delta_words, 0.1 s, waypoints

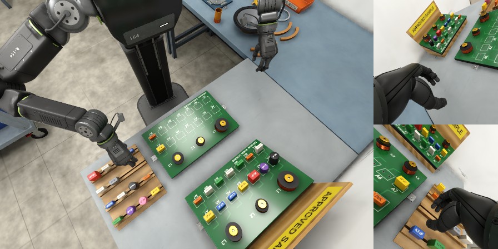R -227 647 113, 0 100 0, 61 0 -79, 25, tips 13 20 104, 20 58 106, 5 58 105, -9 34 55, -18 33 49. L 271 549 465, -1 100 0, -25 0 97, 39, tips 12 -14 105, 20 -65 106, 5 -65 105, -8 -33 56, -18 -32 50. Base. Camera 702, -2 94 35, 100 2 0

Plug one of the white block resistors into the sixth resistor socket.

R left 72 down 1 near 29 cw 1 close 1t500500500i500499500m500500500r500500501l500500500 L right 0 open 1t500501500i500500500m500499500l500500500 B500500500
